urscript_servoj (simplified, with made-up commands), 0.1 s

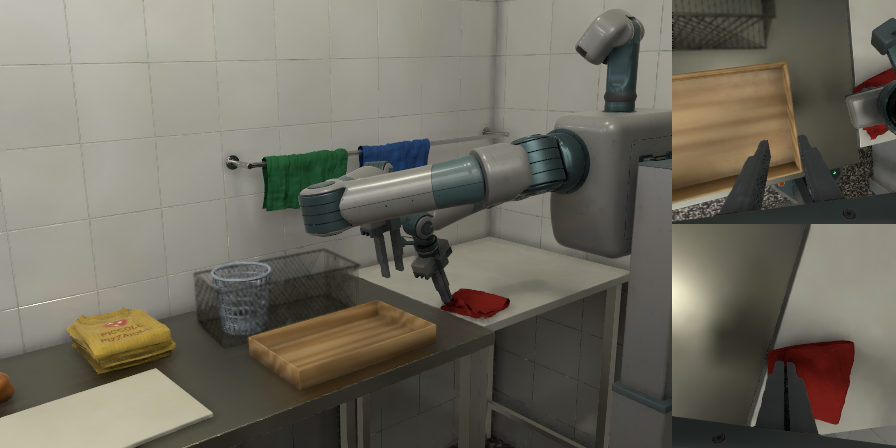R joints 73 -7 -103 75 72 -101 74, 534 62 43, 3 -43 -90, 21 -88 42, 2. L joints 68 64 -73 124 85 -83 63, 486 292 182, 2 -19 -98, 6 -98 19, 37. Torso joints 884. Base. Camera -841 1286 710, 83 -51 -24, -53 -85 -2
right: servoj([1.2739, -0.1293, -1.7971, 1.3143, 1.2652, -1.7590, 1.2896])
right: rq_move(251)
left: servoj([1.1870, 1.1123, -1.2759, 2.1702, 1.4840, -1.4498, 1.0910])
left: rq_move(182)
set_torso([0.884])
set_base([0.000, 0.000, 0.0000])

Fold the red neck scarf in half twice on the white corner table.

right: servoj([1.2623, -0.1454, -1.8080, 1.2897, 1.2584, -1.7599, 1.2866])
right: rq_move(255)
left: servoj([1.1776, 1.1416, -1.2689, 2.1617, 1.4986, -1.4313, 1.0527])
set_base([0.000, 0.000, 0.0002])
